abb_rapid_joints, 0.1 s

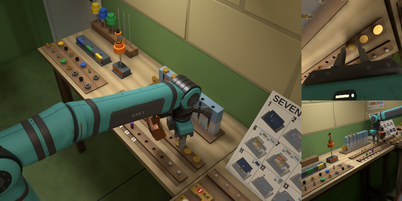R joints 16 -9 116 0 73 -158, 532 -133 35, 0 0 -100, -61 -79 0, 36. Camera -64 -468 885, 57 44 -70, 60 -80 -1
MoveAbsJ [15.7,-9.1,115.8,0.0,73.4,-157.8], vmax, fine, tool0;
g_MoveTo 36.4;

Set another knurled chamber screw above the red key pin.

MoveAbsJ [15.8,-8.8,116.8,0.0,72.1,-157.9], vmax, fine, tool0;
